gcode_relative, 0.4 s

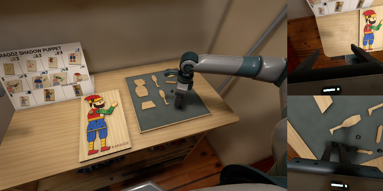R 517 -327 28, 0 0 -100, 82 -57 0, 25. L 529 409 296, 0 0 -100, 0 -100 0, 128. Base. Head -16 49. Camera 130 -21 604, 63 -18 -75, -28 -96 0

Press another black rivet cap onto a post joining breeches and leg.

T1 G91 G1 X0.4 Y0.2 Z-1.1
